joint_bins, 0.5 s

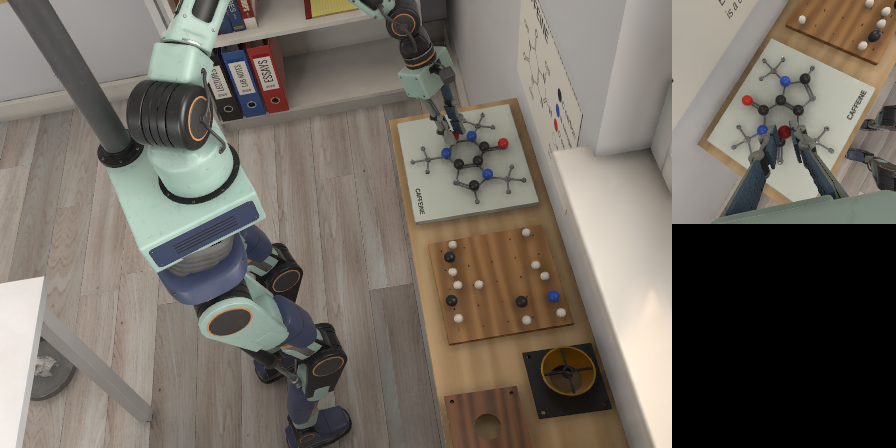R joints -47 65 -48 104 48 28 44, 542 -11 84, 15 -34 -93, -92 -40 0, 21. Torso joints 421. Base. Camera 30 -906 1260, 13 57 -81, 88 -44 -16

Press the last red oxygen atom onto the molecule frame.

106 144 123 113 131 143 154 0 128 128 128 128
